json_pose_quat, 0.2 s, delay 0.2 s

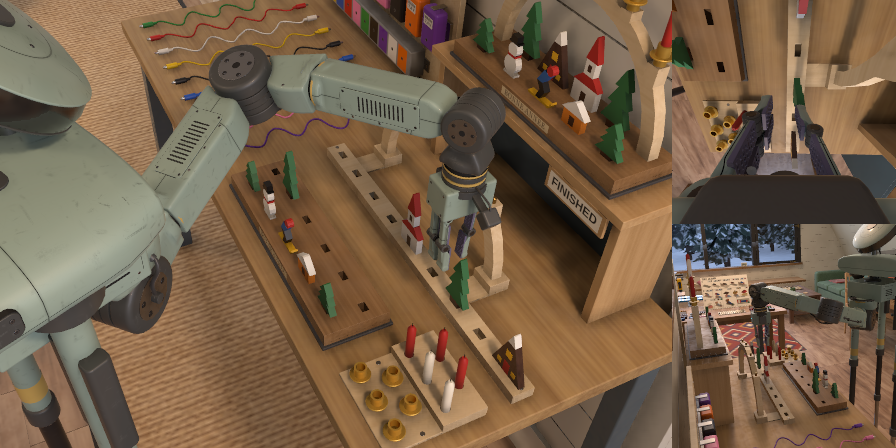R 651 -251 154, -1 1 -100, 93 -37 -1, 28. Base. Camera -88 -684 1004, 53 49 -69, 68 -73 1
{"arm": {"position": [0.651, -0.251, 0.154], "rotation": [0.006, -0.829, -0.560, 0.003], "gripper": 0.028}, "base": [0.000, 0.000, 0.000]}

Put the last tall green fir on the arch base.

{"arm": {"position": [0.672, -0.264, 0.151], "rotation": [0.002, -0.829, -0.560, -0.001]}}
